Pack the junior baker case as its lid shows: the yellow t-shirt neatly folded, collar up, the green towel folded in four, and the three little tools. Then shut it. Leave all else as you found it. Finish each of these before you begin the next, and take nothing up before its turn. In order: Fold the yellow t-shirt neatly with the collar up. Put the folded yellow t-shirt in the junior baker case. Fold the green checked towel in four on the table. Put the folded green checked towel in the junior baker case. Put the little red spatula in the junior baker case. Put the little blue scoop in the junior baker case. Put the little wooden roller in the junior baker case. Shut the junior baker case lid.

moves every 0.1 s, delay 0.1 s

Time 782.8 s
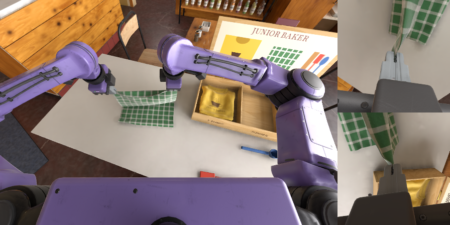C561 R502601337500595530501470595002e583564305 L439606337501595530500530405003e372567270 E500560

R500461482503500500500e500470496 L500461482503500501500
R500461481503500500500e500471495 L500461482503500500500
R500462481503500499500e501468493 L500461482503500500500
R500462480503500499500e499468492 L501461482503500500500
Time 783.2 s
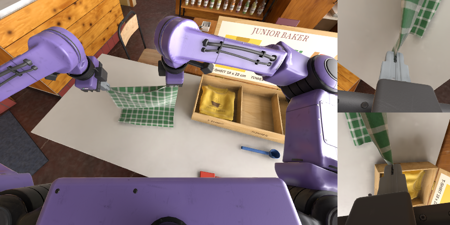C561 R502587330500594534501466594002e584553303 L438592330500594534500534406003e370562267 E500560

R500462480503500500500e499467490 L501461481503500500500
R500461480503500500500e499469489 L500461481503500500500
R500461481503500500500e499470488 L500461481503500500500
R500462480503500500500e498470487 L500461480502500500500
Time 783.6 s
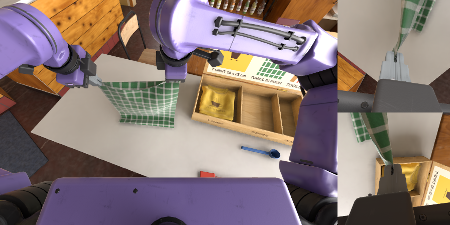C561 R502573323500593537501463593002e583542299 L439578323500592538500538408003e370558265 E500560

R500462480503500500500e498470486 L500461480502500500500
R500463480503500500500e498470484 L500462480503500500500
R500464480503500500500e498472484 L501464481
R500467481503500500500e498475484 L501467482502500500500
